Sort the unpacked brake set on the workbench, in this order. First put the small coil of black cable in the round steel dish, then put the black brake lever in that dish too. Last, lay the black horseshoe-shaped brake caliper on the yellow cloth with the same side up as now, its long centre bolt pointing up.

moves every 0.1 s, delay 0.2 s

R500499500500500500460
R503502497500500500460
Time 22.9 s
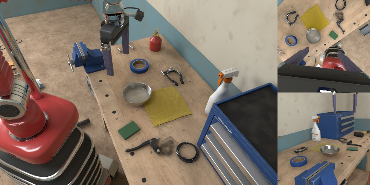C548 R486630407500600500464500407128

R507506492500501499460
R515513485499502498500
R523519477498503498460
R530524471497504497460
R532526469497505496460
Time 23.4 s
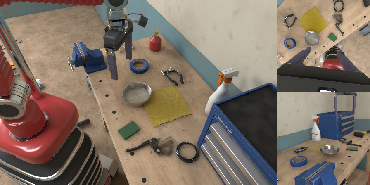C548 R492635400502600499462500408108

R532527468497506495460
R533527467497506494460
R533526467496506494460
R533526468496507494500
R533527468496507494500
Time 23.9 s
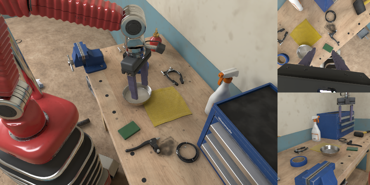C548 R510650383510599493452499412063

R533527468496507494500
R533527468496507494500
R532527468496507494500
R531528468496506494500
R531529469496506494500
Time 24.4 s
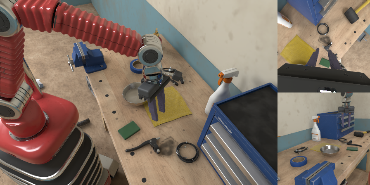C548 R528666366517597485440498420041

R531530470496506495500
R531531470496506495500
R528530473497505495500
R523527477498504496500
R518520483498502497500
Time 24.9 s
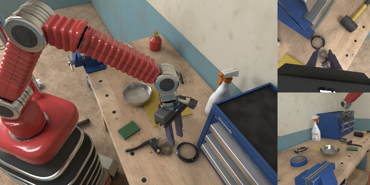C548 R545683350523595478432499427041

R512514489498501498500
R506506494499501498500
R502501497
hold
hold
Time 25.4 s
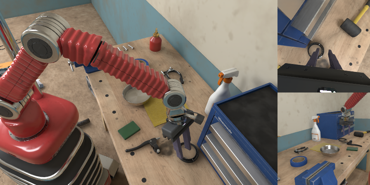C548 R551690344525594475430500429041

hold
hold
hold
R499498501
hold
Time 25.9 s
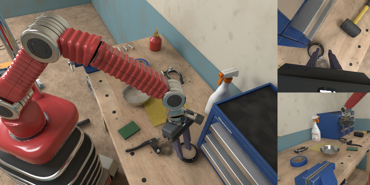C548 R551690344525594475430500429041

hold
hold
R499503502
R498509504
R498516503
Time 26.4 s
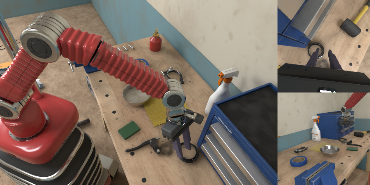C548 R550691345525594475430500429041

R498521502
R499521501
R499517500500500500460
R499511500
R500506500
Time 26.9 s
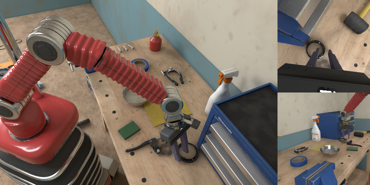C548 R550701346525594475430500429041

hold
R500499500
hold
hold
hold
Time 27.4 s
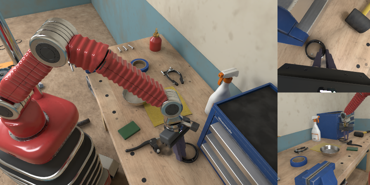C548 R550703346525594475430500429011

hold
R500492500
R499482502500499500500
R494468507500496500500
R487461515500492500500
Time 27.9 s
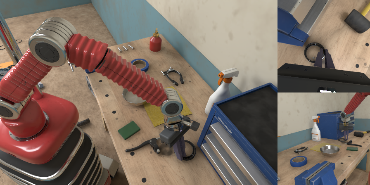C548 R550699346525594475430500428010

R479464525500489500500
R471474533500488501500
R467484538500487501500
R467490542501486501500
R469495544501485501500
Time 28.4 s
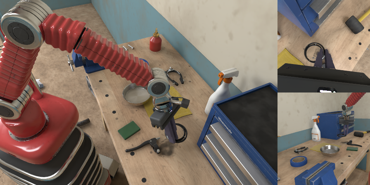C548 R537684360530593480446499416010

R471498546501484501500
R473499548501484500500
R475499550501484500500
R478499551501484501500
R481500552501485501500
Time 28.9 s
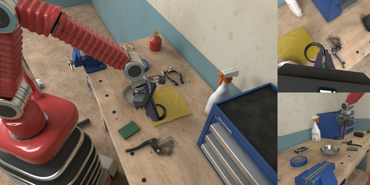C548 R521683385534593490473500404010

R483501553501486500500
R484502553501487500500
R484504547501489501500
R486505539501491501500
R489505528501494500500
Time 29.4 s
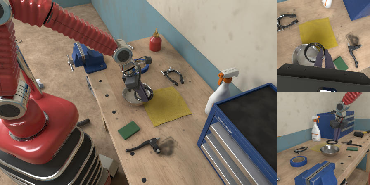C548 R511685412535594499498499400010

R492505517500497500500
R496502508
R499500503501499500500
hold
hold
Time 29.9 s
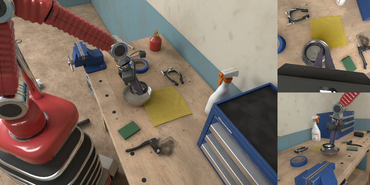C548 R507687421535594501504500400010

R498506501
R496514501
R496521501
R499522501
R500517500
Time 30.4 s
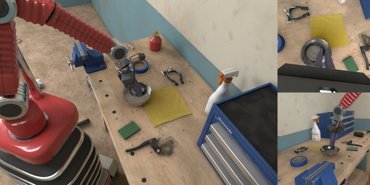C548 R506693421535594502504500400010

R499511500499500500511
R500505500
R500501500
hold
hold
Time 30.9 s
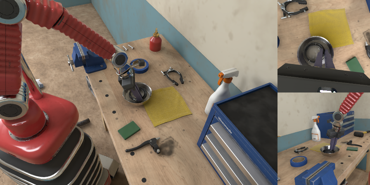C548 R506699421535594501504499400010

hold
hold
hold
R500492500
R500483499500500500523
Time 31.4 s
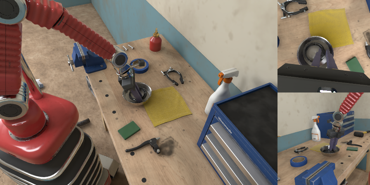C548 R506699421535594501504499400021

R500473492500499501500
R501468482500496502500
R503474468500494504500
R504484457499492506500
R504492451498491506500
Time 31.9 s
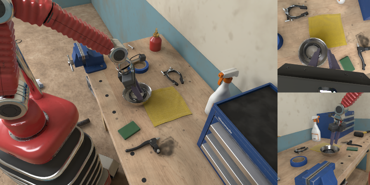C548 R507686413532595503510500400043

R504496450498490506500
R504499449498489507500
R505500449498490506500
R504503450498490506500
R504506451498491506500
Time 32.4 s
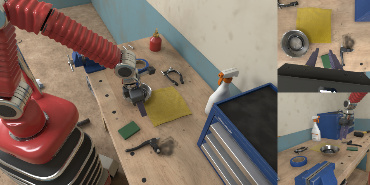C548 R510685386520598505528499404044

R503509456499493505500
R502510464499494503500
R502510476498496502500
R502507486
R500504494
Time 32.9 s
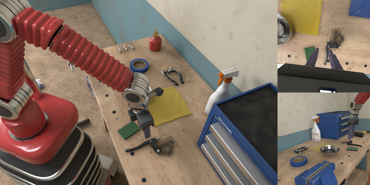C548 R512689365511599506541501409044

R500500499500500500500
hold
hold
R499503497499499500500
R499509494499498500500
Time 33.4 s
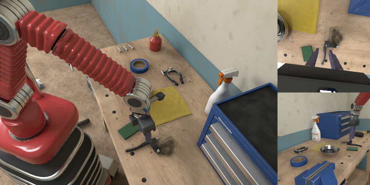C548 R512691364511599506541501409044

R499517494
R500523497499499500500
R500522499
R500518500500500500460
R500511500500500500460
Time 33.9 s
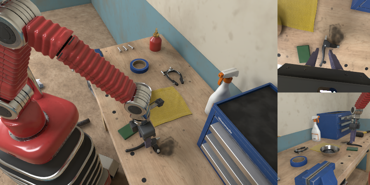C548 R512700361510599504543499410044

R499507500500500500460
hold
R500500500500500499464
hold
R500499500500500500500
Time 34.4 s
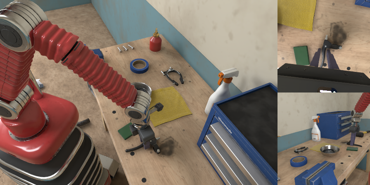C548 R512704361511599505543499410020

hold
hold
hold
hold
R499490500
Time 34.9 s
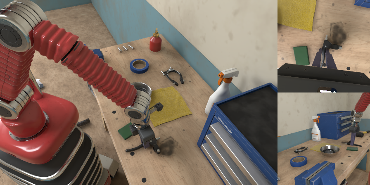C548 R512704361511599504543499410018

R499480501
R499467507500501501500
R497459515500501502500
R494461528501501503500
R492469541501502503500
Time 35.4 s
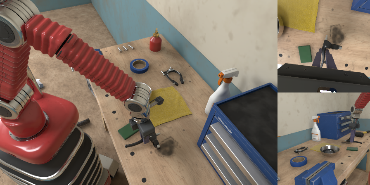C548 R512692365510599504542500409018

R491479548501502504500
R490487552501502504500
R489494553501502504500
R489497554501502504500
R489499554502502504500
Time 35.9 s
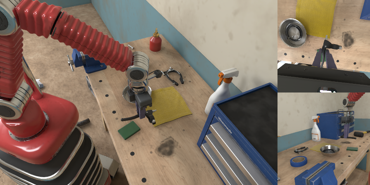C548 R506682390503600504539503408018

R489500554502502503500
R490501554502502503500
R490502553502502503500
R491504548501502503500
R492506540501501502500
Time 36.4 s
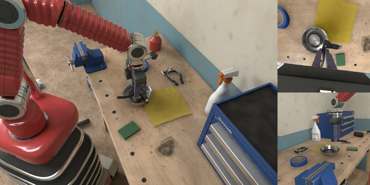C548 R500683419498600506535507406018

R494506528
R497504518501501501500
R499502509
hold
hold
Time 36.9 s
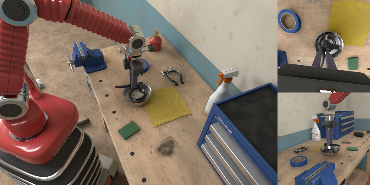C548 R497686433495600507533508406018

hold
hold
R500505500
R501512500500499499500
R502518500
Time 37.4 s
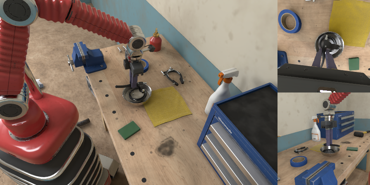C548 R497687433495600507533508406018

R501519500
R500516500
R499509500500500500511
R500504500
hold
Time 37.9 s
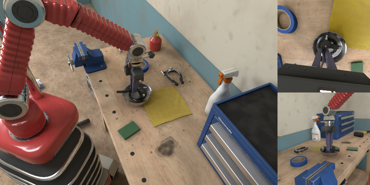C548 R498695433495600507534508406018

hold
hold
hold
hold
hold
R499492500
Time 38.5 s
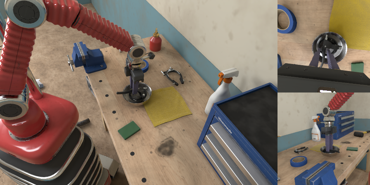C548 R498696433495600507534508406029

R501483501500500500517
R508473506500500499500
R516469514500500498500
R527474523500500498500
R535484529500500498500
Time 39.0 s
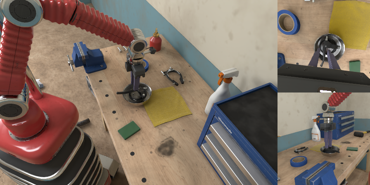C548 R501686436497600507534508406041

R538492531499499497500
R539495533499499496500
R539497533500500496500
R539499533500499496500
R540501532500499495500
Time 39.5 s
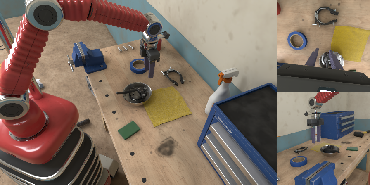C548 R522681453502600506535505406046

R539503533500500495500
R539506533500500496500
R537510531500499496500
R532514527
R526515521500500497500
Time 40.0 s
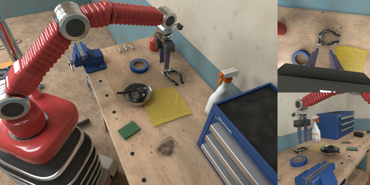C548 R543684471508600505536501407046

R517513514
R509509509
R504505504
hold
hold
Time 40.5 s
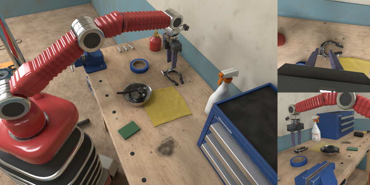C548 R551690478510599504536500407046

R500503503500498499500
R500509506500497499500
R499517505
R500523503500498500500
R500523501
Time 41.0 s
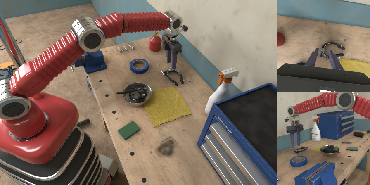C548 R551695480511599505539500408046

R500518500500500499460
R499512500500500499460
R500507500500500500460
R500503500
R500500500500500500460
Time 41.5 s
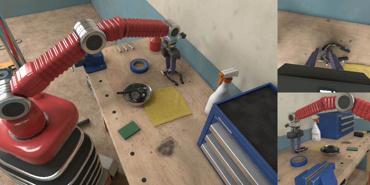C548 R551704480512599505540500408040

hold
hold
hold
hold
hold
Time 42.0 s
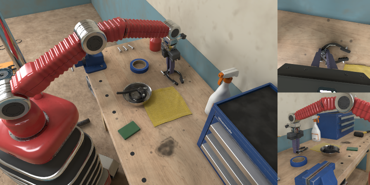C548 R551704480511599505540500408022

R500492500
R499483499
R498471493500501500500
R497465485500503500500
R495467473500504500500
R493476462500504500500
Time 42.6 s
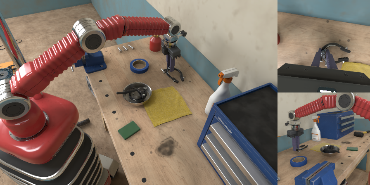C548 R551696478512599505539500408022

R492484454500505500500
R491491452499506501500
R491495452499506501500
R491498452499505500500
R491500452499505500500
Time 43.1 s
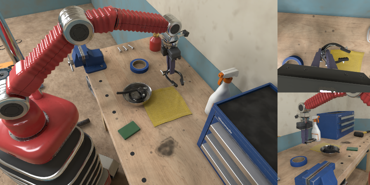C548 R547687456512599504530501405022

R491501453499505500500
R492503459499504500500
R493504466499503500500
R495505476
R497503486500501500500
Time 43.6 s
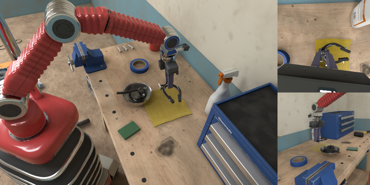C548 R543689431512599503522500402022

R498501494
hold
R500498500499500500500
hold
hold
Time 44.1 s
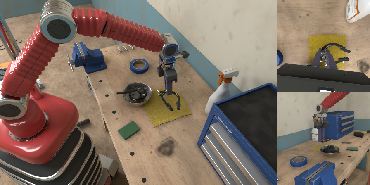C548 R542691426512599503520500402022

R500501504
R501506508
R500514506
R500521502
R500522500
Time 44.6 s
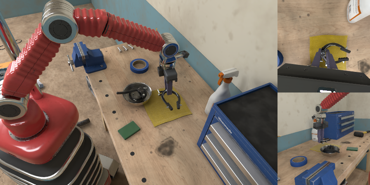C548 R542693428512599502520500402022

R500517500
R499511500
R500506500500500500511
R500503500
hold
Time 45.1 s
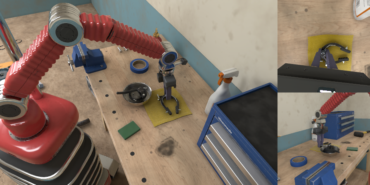C548 R542703428512599503520500402022

R499499500
hold
hold
R500493500
R500485500500500500540
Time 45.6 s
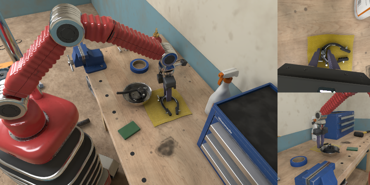C548 R542704428512599502520500402033

R499473500500500500540
R498463499500500500540
R494457499500500500540
R489455498500500500540
R482457496500500500540
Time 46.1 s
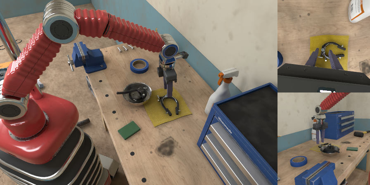C548 R541688428512599503520500402054

R476462494500500500537
R475470494
R476478495
R482486496
R489491497
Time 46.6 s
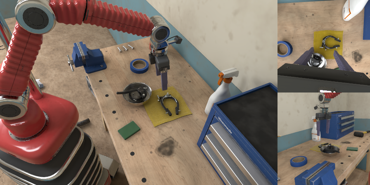C548 R529671425513599503521500402099

R495496498
R498498500
hold
hold
hold
